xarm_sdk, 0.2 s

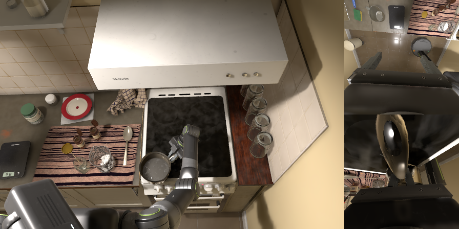R 500 -262 954, -33 52 -79, -84 -54 0, 17. L 396 563 1537, 0 0 -100, 0 -100 0, 110. Camera -21 -336 2293, 51 4 -86, -1 -100 -5
right.set_servo_cartesian([500.2, -262.2, 954.4, -180.0, 37.7, -57.5])
right.set_gripper_position(134)
left.set_servo_cartesian([396.2, 563.5, 1536.8, 179.9, 0.2, 0.0])
left.set_gripper_position(850)

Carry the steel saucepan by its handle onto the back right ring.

right.set_servo_cartesian([501.7, -268.0, 965.2, -180.3, 39.8, -60.2])
right.set_gripper_position(0)
left.set_servo_cartesian([395.4, 563.7, 1536.7, 179.9, 0.1, 0.0])
